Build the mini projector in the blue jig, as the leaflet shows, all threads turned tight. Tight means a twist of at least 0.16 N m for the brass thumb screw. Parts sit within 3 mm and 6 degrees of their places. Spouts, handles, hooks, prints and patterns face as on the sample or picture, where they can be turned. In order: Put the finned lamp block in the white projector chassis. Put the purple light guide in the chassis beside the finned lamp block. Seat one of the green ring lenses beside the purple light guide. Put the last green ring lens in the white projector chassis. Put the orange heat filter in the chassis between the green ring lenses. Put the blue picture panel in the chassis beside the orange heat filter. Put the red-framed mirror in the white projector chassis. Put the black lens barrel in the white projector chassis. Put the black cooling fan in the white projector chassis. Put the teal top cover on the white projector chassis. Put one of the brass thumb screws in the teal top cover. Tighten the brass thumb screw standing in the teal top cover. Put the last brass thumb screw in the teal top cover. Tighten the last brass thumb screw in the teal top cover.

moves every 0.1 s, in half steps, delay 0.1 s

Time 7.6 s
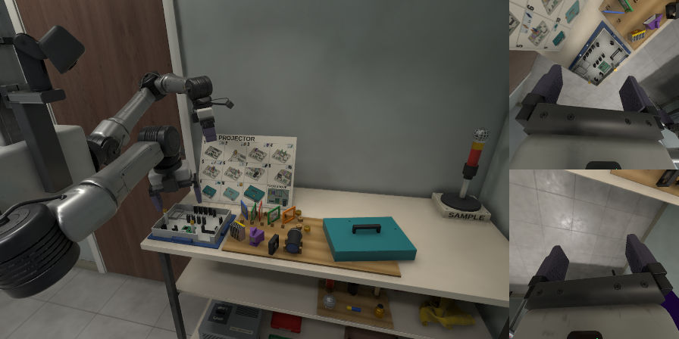C524 R443595409509599512598489516094e414563327 L451578498512599496526493404094e387536556

hold
R500498500 L500498500
R500494500e500494500 L500492500e500494500
R500486500e500486500 L500486500e500486500
R500478500e500478500 L500480500e500478500
R500472500e500472500 L500474500e500472500
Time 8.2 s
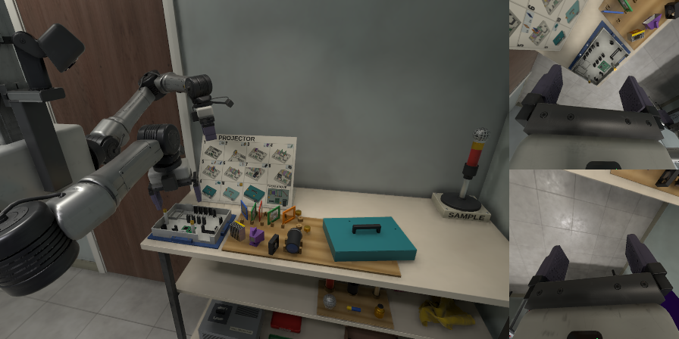C524 R443593409509599512598489516094e414560327 L451576498512599496526493404094e387534556

R500466500e500466500 L500466500e500464500
R500460500e500460500 L500460500e500460500
R500456500e500456500 L500454500e500456500
R500450500e500452500 L500448500e499454498
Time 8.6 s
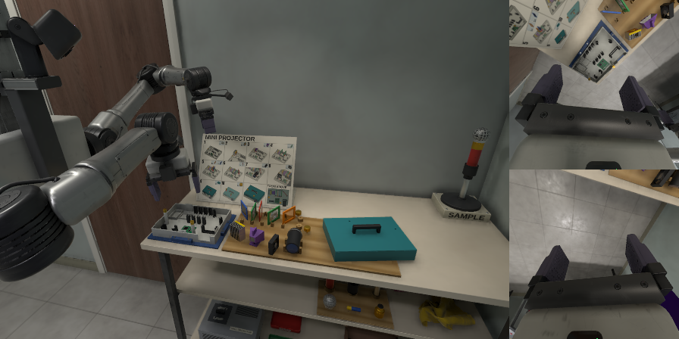C524 R443586409509599512598489516094e414554327 L451569498512599496526493404094e387528556

R500448500e501452502 L500448500e499452498
R500452500e501454502 L500454500e499454498
R500458500e500458500 L500458500e500458500
R500460500e500460500 L500460500e500460500
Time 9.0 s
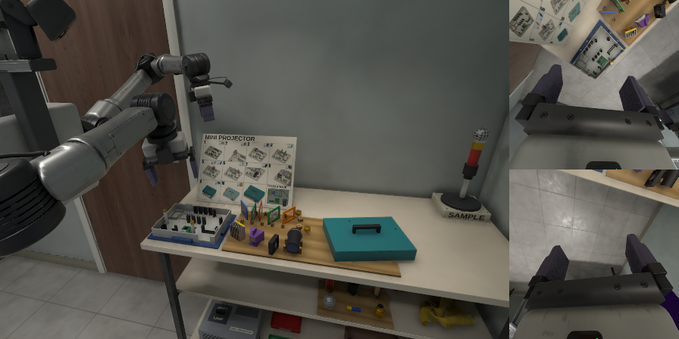C524 R443574409509599512598489516094e414542327 L451557498512599496526493404094e387515556

R500460500e500460500 L500460500e500460500
R500460500e500460500 L500460500e500460500
R500460500e500460500 L500460500e500460500
R500460500e500460500 L500460500e500460500
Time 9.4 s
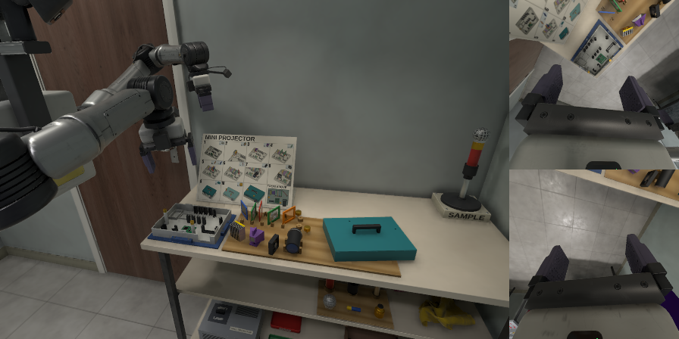C524 R443566409509599512598489516094e414535327 L451549498512599496526493404094e387509556

R500462500e500460500 L500462500e500460500
R500458500e500458500 L500458500e500460500
R500458500e500460500 L500458500e500460500
R500460500e500460500 L500460500e500460500
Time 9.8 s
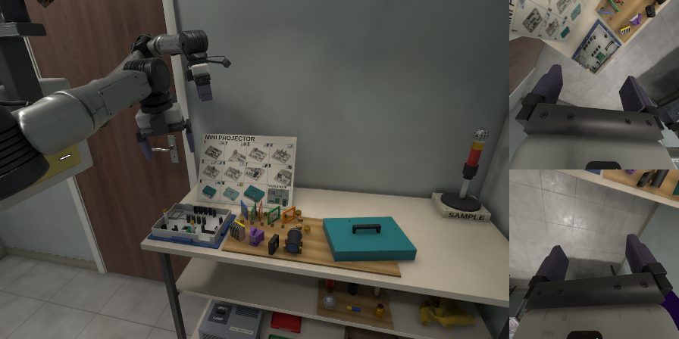C524 R443558409509599512598490516094e414526327 L451541498512599496526493404094e387500556

R500462500e500462500 L500462500e500460500
R500460500e500460500 L500462500e500460500
R500460500e500460500 L500460500e500460500
R500460500e500460500 L500460500e500460500
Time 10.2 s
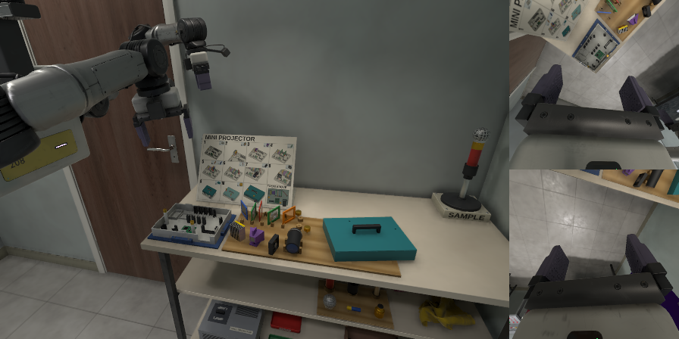C524 R443549409509599512598489516094e414518327 L451532498512599496526493404094e387491556

R500462500e500460500 L500460500e500460500
R500462500e500460500 L500460500e500460500
R500460500e500460500 L500462500e500460500
R500460500e500460500 L500462500e501462502
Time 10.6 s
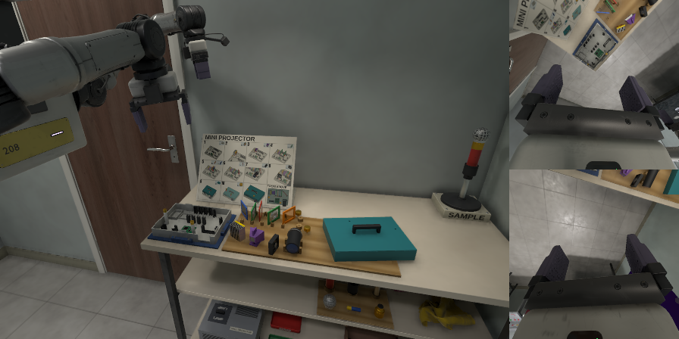C524 R443540409509599512598489516094e414509327 L451523498512599496526493404094e387483556

R500458500e500460500 L500458500e500460500
R500460500e500460500 L500458500e500460500
R500462500e500460500 L500462500e500460500
R500460500e500460500 L500460500e500460500
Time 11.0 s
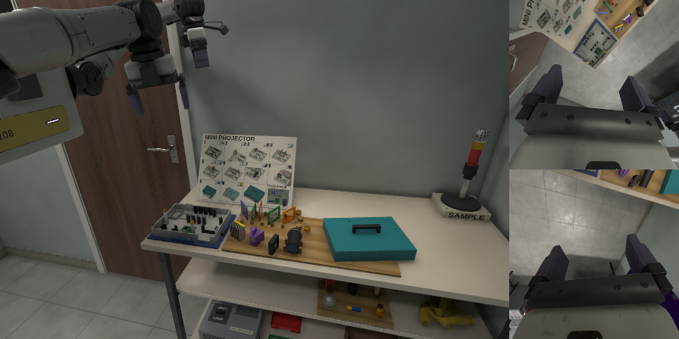C524 R443532409509599512598489516094e414500327 L451515498512599496526493404094e387474556

R500460500e500462500 L500462500e500460500
R500460500e500462500 L500460500e500460500
R500462500e500460500 L500460500e500460500
R500462500e500460500 L500460500e500460500
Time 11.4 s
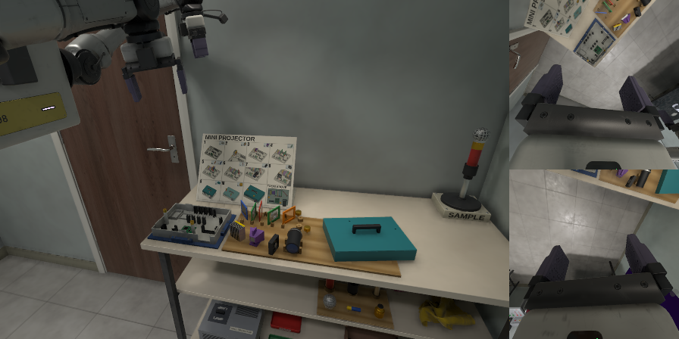C524 R443522409509599512598489516094e414490327 L451505498512599496526493404094e387463556

R500460500e500460500 L500460500e500460500
R500458500e500460500 L500460500e500460500
R500460500e500460500 L500460500e500460500
R500460500e500460500 L500460500e500460500
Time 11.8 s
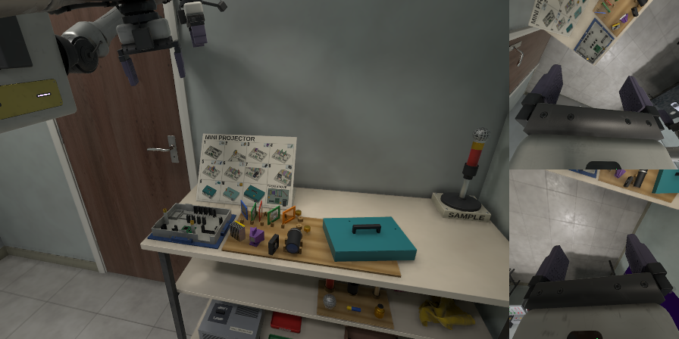C524 R443513409509599512598489516094e414481327 L451496498512599496526493404094e387455556

R500460500e500460500 L500460500e500460500
R500460500e500460500 L500460500e500460500
R500464500e500462500 L500464500e501462502
R500470500e502464499 L500470500e503464503
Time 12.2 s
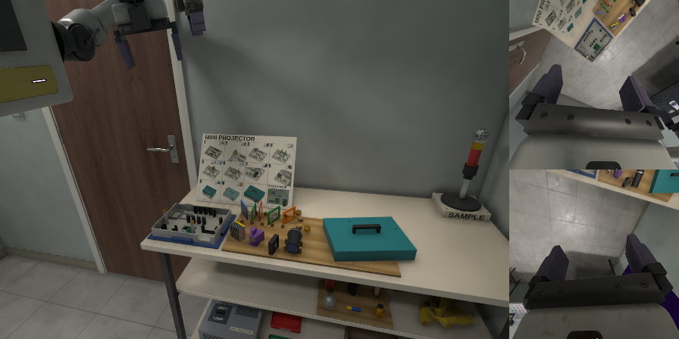C524 R443505409509599512598489516094e414473327 L451488498512599496526493404094e387446556

R500476500e502470499 L500478500e503470503
R500482500e500480500 L500484500e500480500
R500492500 L500490500e499490498
hold
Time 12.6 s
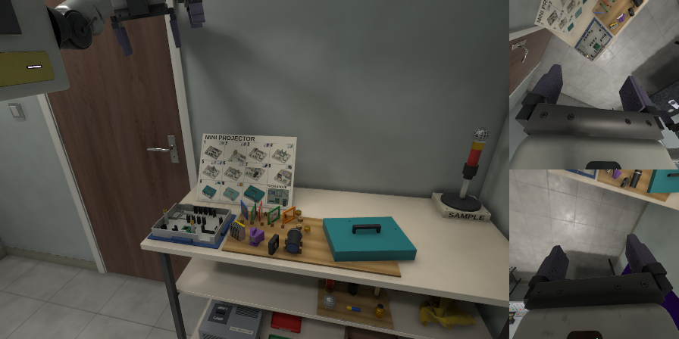C524 R443500409509599512598489516094e414468327 L451484498512599496526493404094e387442556

hold
hold
R500498500 B502500498
B509500492
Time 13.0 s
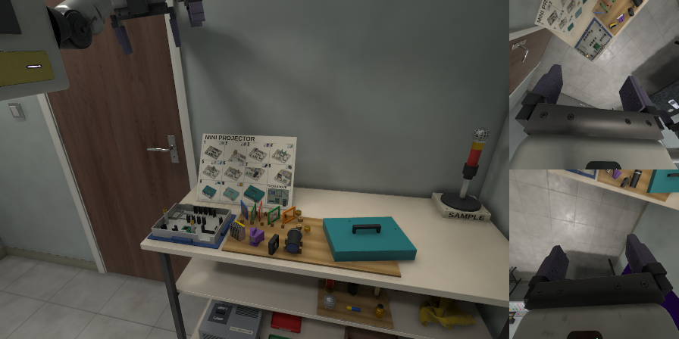C524 R443500409509599512598490516094e414468327 L452483498512599496526493404094e387441556

B522500481
B535500469
B546501459
B554503453
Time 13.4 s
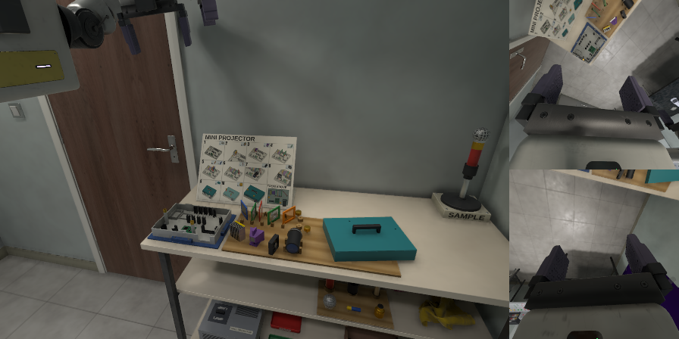C524 R452500399510599511599489509094e417468321 L466483487511599495520493402094e402441551

B560506448
B564508444
B563510443
B560513446
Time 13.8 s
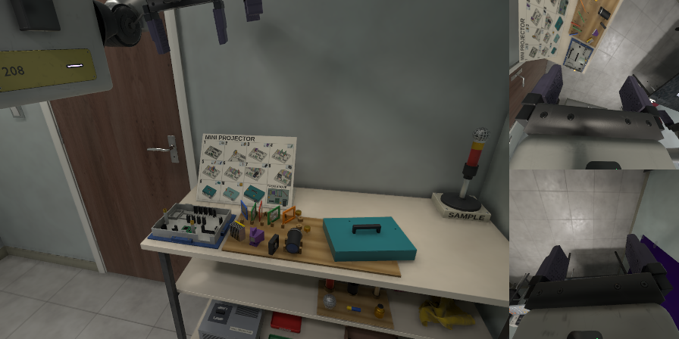C524 R473500376511599510599489494094e425468305 L501483460510599493504493400094e445441534

B553514452
B545513458
B535511467
B523509478
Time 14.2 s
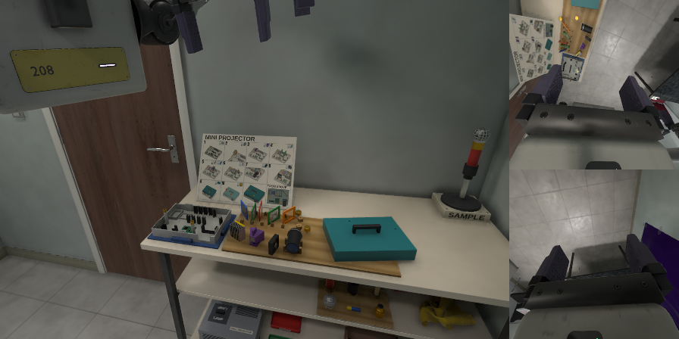C524 R490500355513599508597489479094e432468289 L530483434509599492489493401094e492441512

B511505489
hold
hold
hold
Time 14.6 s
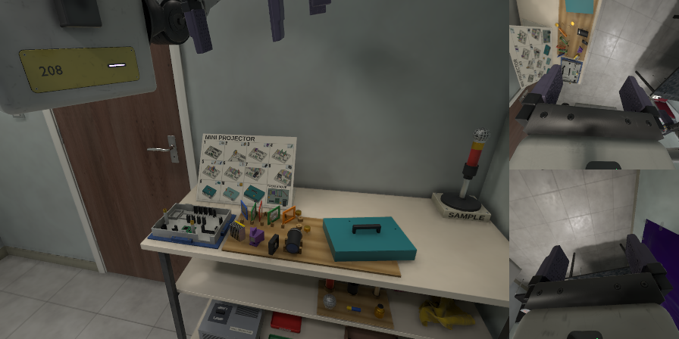C524 R491500352513599508597490477094e433468288 L533483431509599492487493401094e497441509

hold
hold
hold
L499502498498500501500
L500510496495502504500
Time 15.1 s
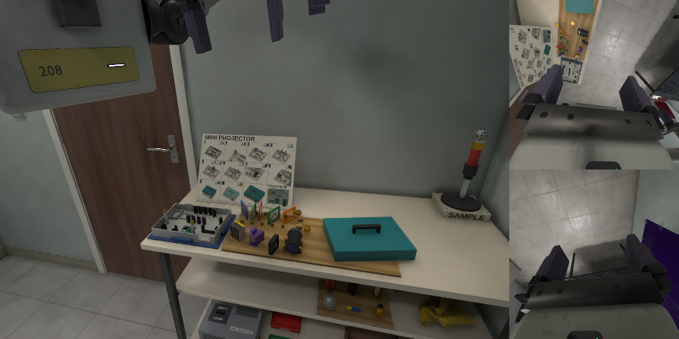C524 R491500353513599508597489477094e433468288 L533483431509599491487493401094e496442510

L501518491490504506500e503510503
L499526487484504509500e502512506
L497532482481506512500e506520509
L497538477476506514500e508528510
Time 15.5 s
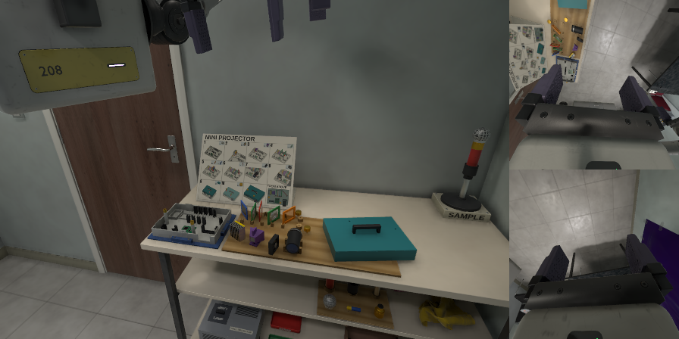C524 R491500353513599508597489477094e433468288 L533487429505599484485485402094e497443511

L499544472469504515500e509534511
L499548470466504516500e508538514
L499550466461502516500e510544513
L502552462457498516500e509550516
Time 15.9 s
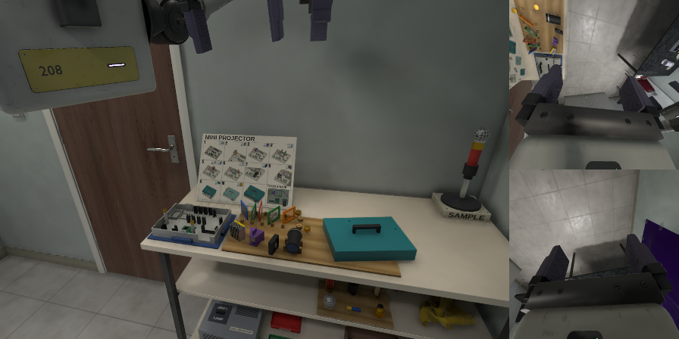C524 R491500353513599508597489477094e433468288 L533497422491591461485460410094e499453514

L504552462454494514500e509554516
L506554463454490514500e510560513
L512556465453484513500e506560515
L519562468453478511500e505566513
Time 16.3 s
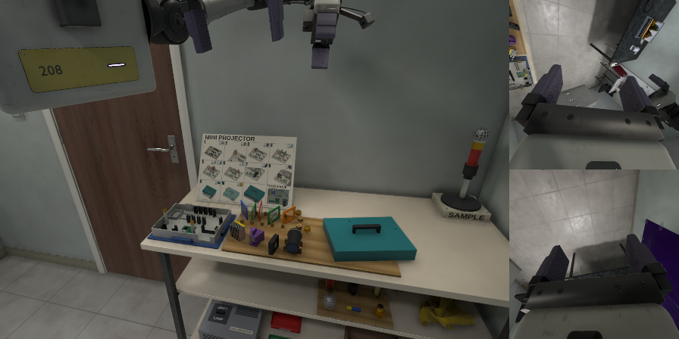C524 R491500353513599508597489477094e433468288 L534509414485572432495431428094e501465517

L524566473456470509500e502568514
L528574480463464509500e501570513
L530584490469458508500e499572509
L530598499477452507500
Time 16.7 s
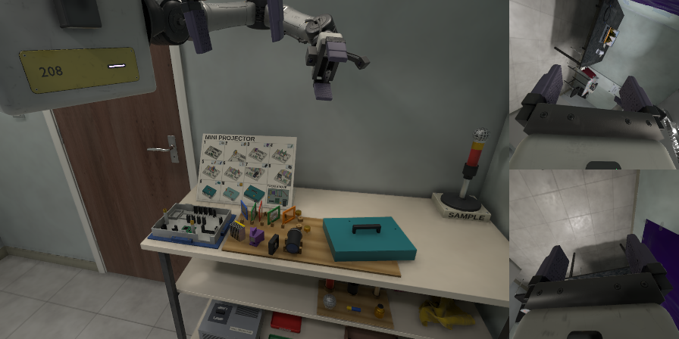C524 R491500353513599508597489477094e433468288 L539524409500547412515413454094e502480519

L525610509485450506500
L516624519497448508500
L506636530508448510500
L489642537517450510500
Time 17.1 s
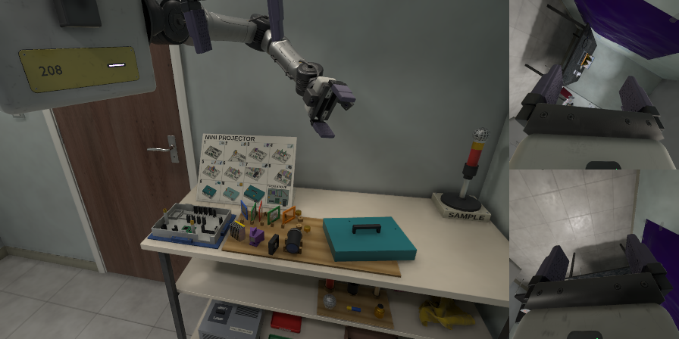C524 R491500353513599508597489477094e433468288 L544549412530541414534411470094e501496519

L471650544526454511500e487572495
L452652552534460514500e482576492
L435648557540464518500e482568492
L418638559544472519500
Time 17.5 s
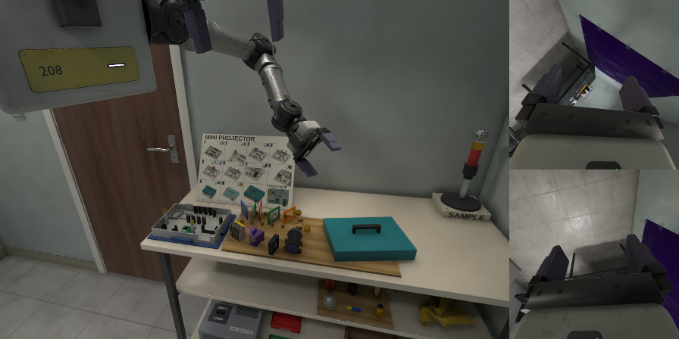C524 R491500353513599508597490477094e433468288 L536581421550560437552422467094e497512518

L405626558550480521500
L394612558550486523500
L392596557548492523500
L389582556546496522500
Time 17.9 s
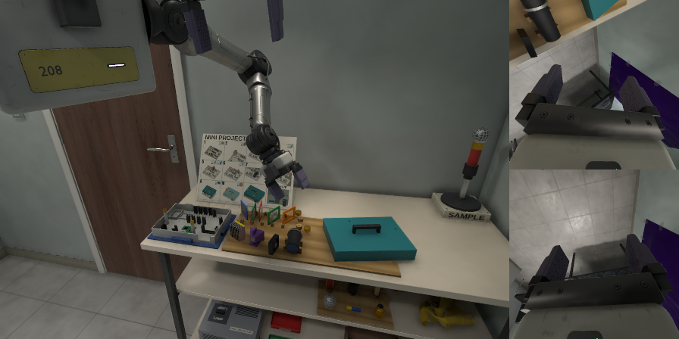C524 R491500353513599508597489477094e433468288 L515607434545584470568446451094e493524515

L392566553546502522500e487542484
L399550548541504522500e490536485
L411536541536506520500e488532487
L420528537531508518500e488528487
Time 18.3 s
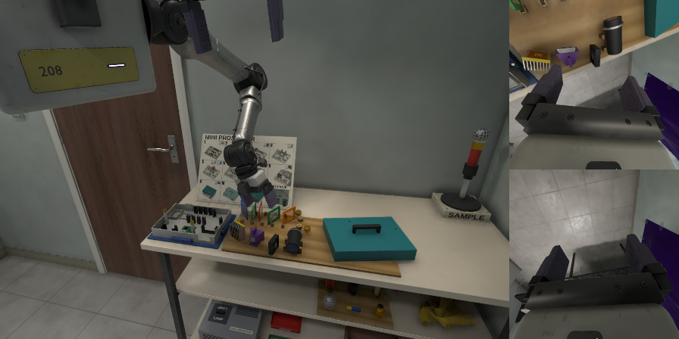C524 R491500353513599508597489477094e433468288 L495619444532595496574472438094e490530513

L433520532528508515500
L448512526522506512500
L460508518515506511500
L473504513509504507500
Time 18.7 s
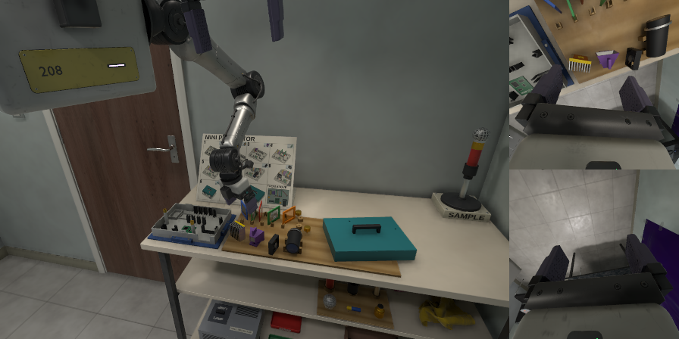C524 R491500353513599508597489477094e433468288 L480624451521597514572494431094e488536511

L487502505506502504500
L496500502503500501500
hold
hold
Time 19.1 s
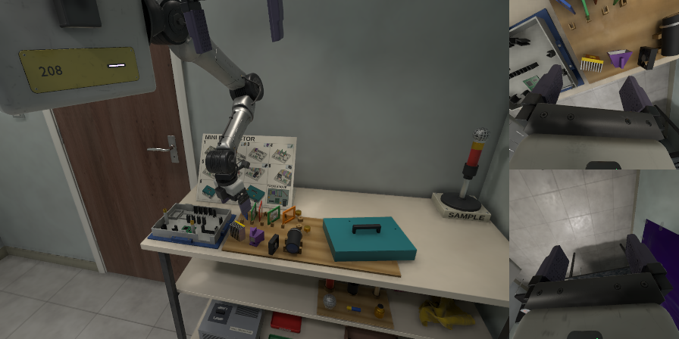C524 R491500353513599508597489477094e433468288 L476625452518597518570500429094e487537511

hold
L496510495503500497469
L493520492506500493500
L487534488509500490500
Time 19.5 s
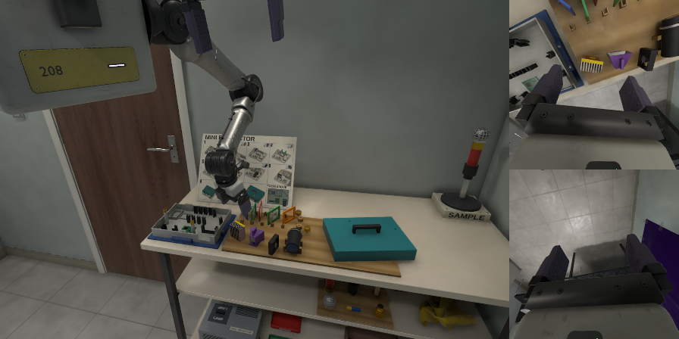C524 R491500353513599508597489477094e433468288 L476626452520596520571500429094e487538510

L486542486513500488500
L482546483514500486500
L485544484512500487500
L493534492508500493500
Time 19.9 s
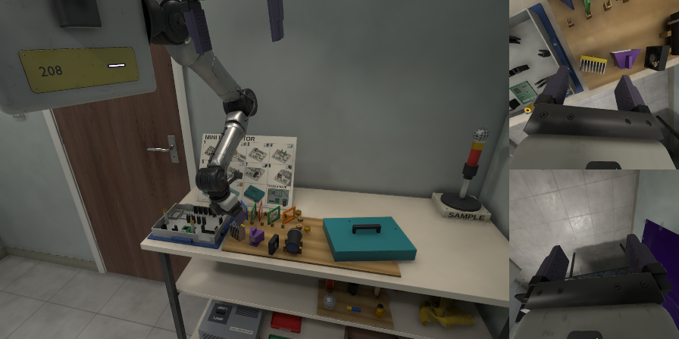C524 R491500353513599508597490477094e433468288 L472636449529591529571500429067e480551502

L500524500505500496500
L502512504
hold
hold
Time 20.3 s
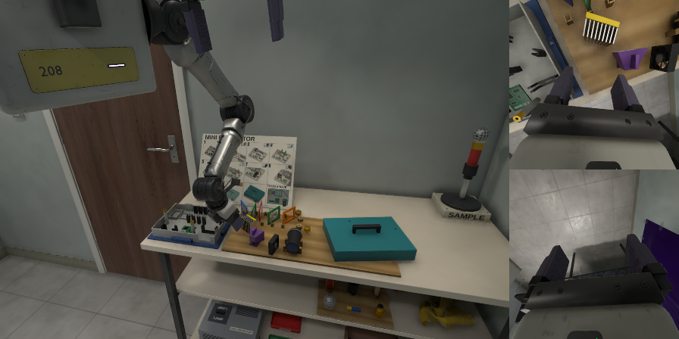C524 R491500353513599508597489477094e433468288 L472639449531590531571500429063e478553500

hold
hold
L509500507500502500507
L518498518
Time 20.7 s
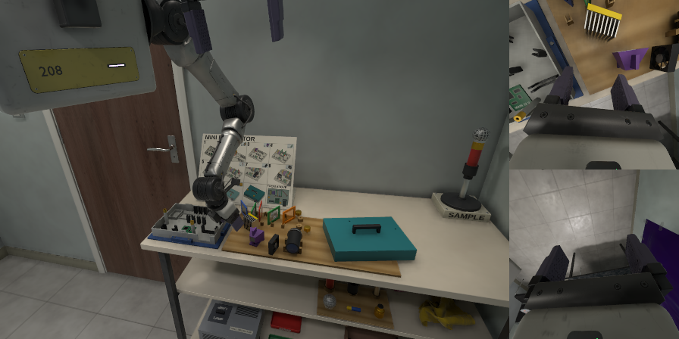C524 R491500353513599508597489477094e433468288 L472639449531590531570500429063e479553500

L532494530500504500500
L537494539500506500500
L543494543500506500500
L540496540500506500500
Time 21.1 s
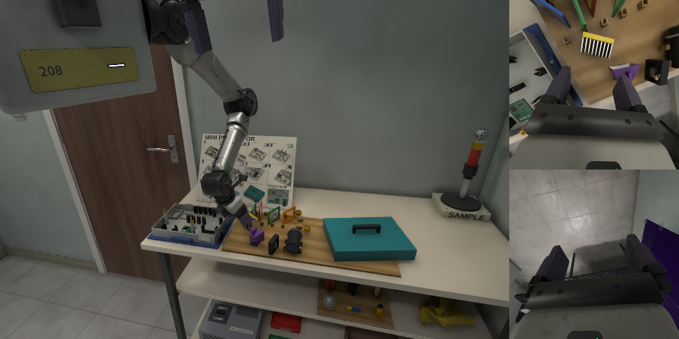C524 R491500353513599508597489477094e433468288 L479638456532590530568500427070e481548504

L529502529
L518508517500502500500
L507508506
hold
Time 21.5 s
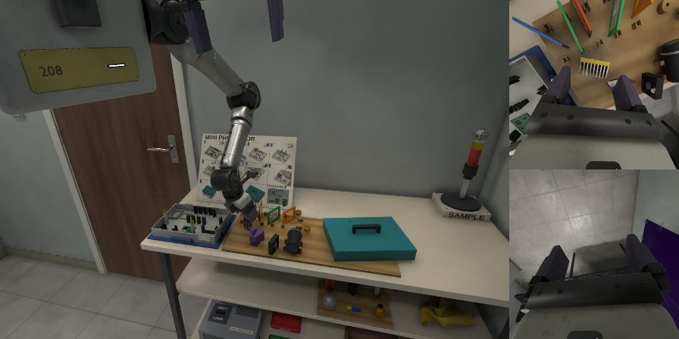C524 R491500353513599508597489477094e433468288 L485639461533590529566500425070e484543507

hold
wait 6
L504512505
L508526510498502501500
L511534511
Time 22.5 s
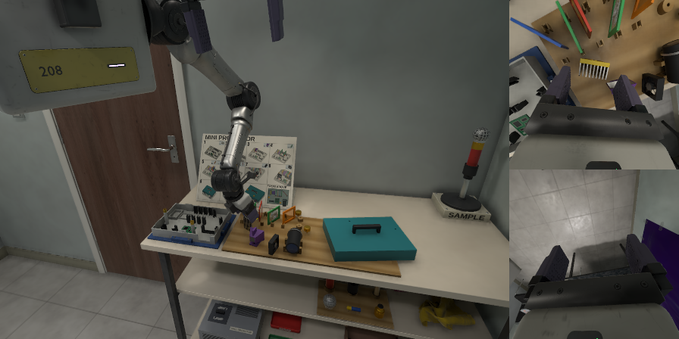C524 R491500353513599508597489477094e433468288 L485641462533590529566500425070e484544507

L512536513
L511532511
L507522508
L503510503
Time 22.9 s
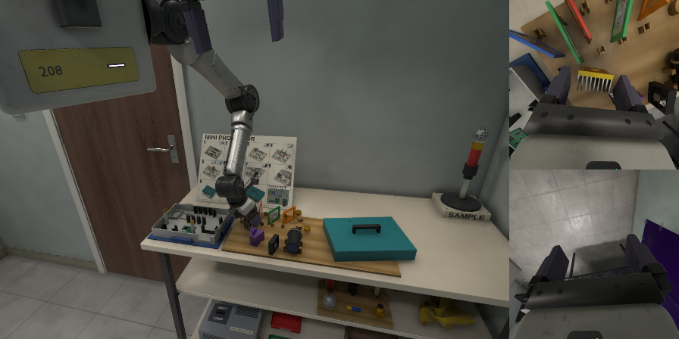C524 R491500353513599508597489477094e433468288 L487648464533590528565500424070e483546505

L503504501
hold
hold
L500500500500500500474
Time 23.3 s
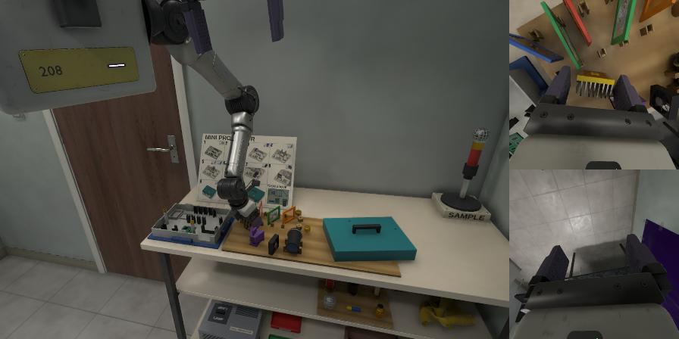C524 R491500353513599508597489477094e433468288 L488649465533590528565500424070e483546505

hold
hold
hold
hold
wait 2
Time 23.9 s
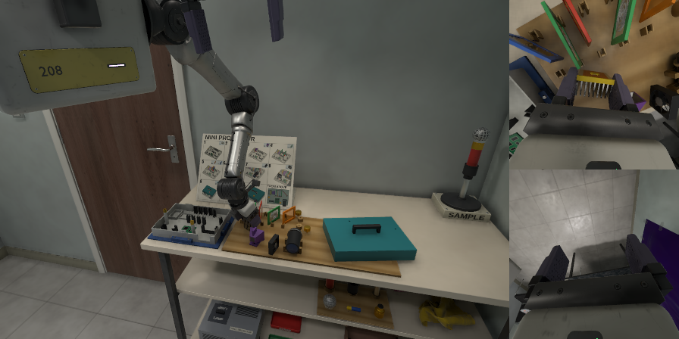C524 R491500353513599508597489477094e433468288 L488649465533590528565500424050e483546505

hold
L498496501
L500484500500500500490
L498468501
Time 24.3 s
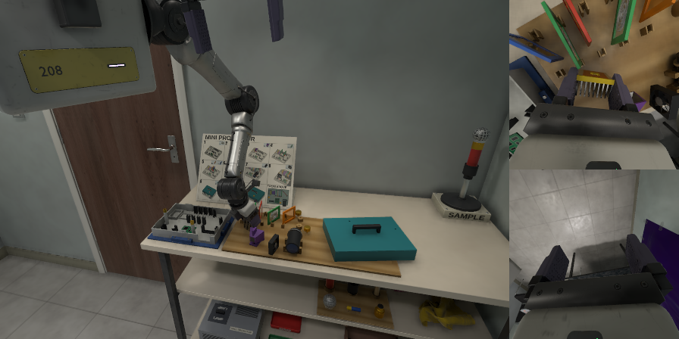C524 R491500353513599508597489477094e433468288 L488649465533590528565500424050e483546505

L491450504500502500500
L475438508500508500500
L447452519500520500500
L419474529502530499500e488484522
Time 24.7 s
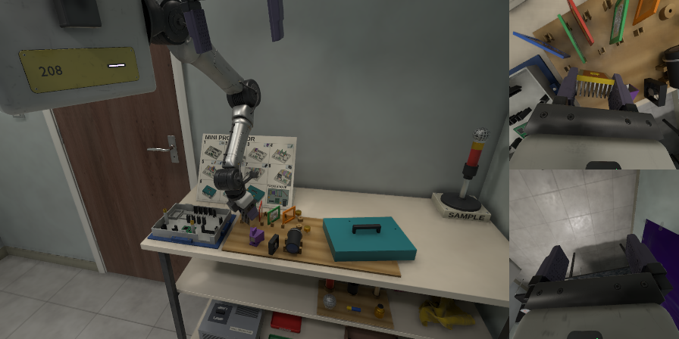C524 R491500353513599508597489477094e433468288 L484638466534590526562499422049e484539511

L401488532502536499500
L400492530500536500500
L401494532500536500500
L399494533500536500500
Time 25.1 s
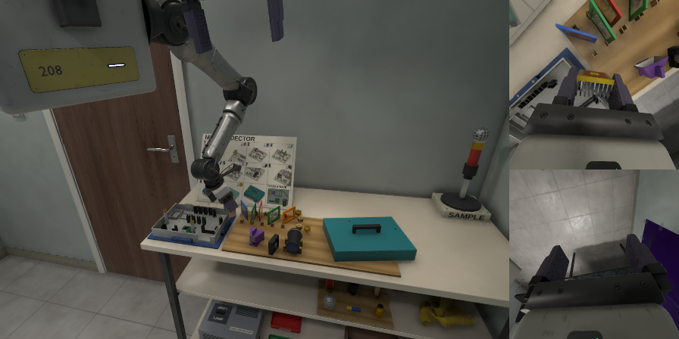C524 R491500353513599508597489477094e433468288 L463635472540590517540500408049e478539515

L401494532500536500500
L401494534500536500500
L401494532500536500500
L399494533500534500500
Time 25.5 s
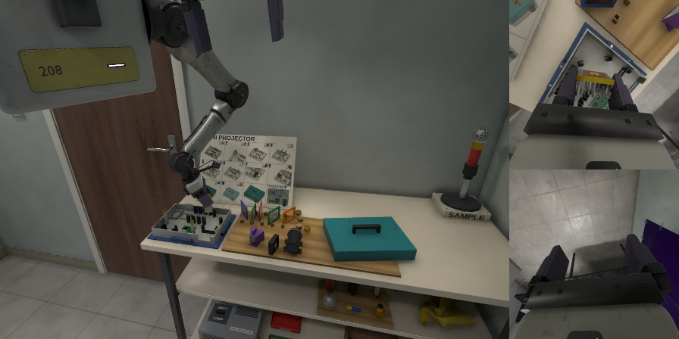C524 R491500353513599508597489477094e433468288 L445634478543590507517500401049e472540517

L399494533500534500500e458518502
L401494532500536500500
L408496529500534500500
L416502528501530502500
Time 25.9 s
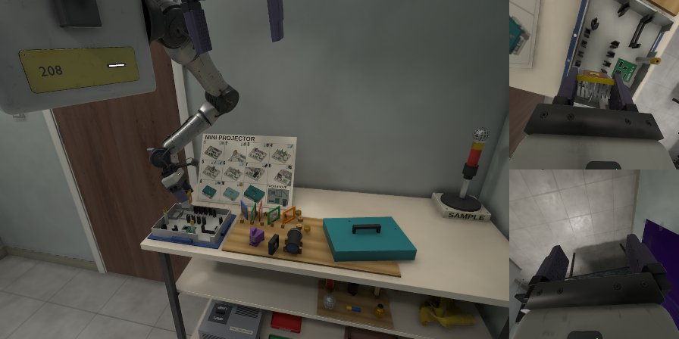C524 R491500353513599508597489477094e433468288 L421632486544590494487499401049e459544518

L447518517500518500500
L477534507500508500500
L496534500
L500522500
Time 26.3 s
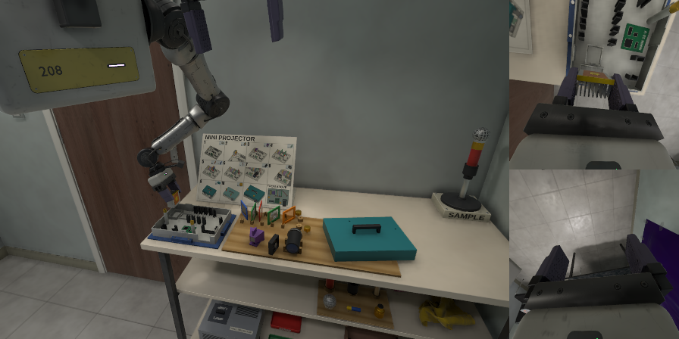C524 R491500353513599508597489477094e433468288 L411637489542590488475499403049e453548516

L500510500
hold
hold
hold
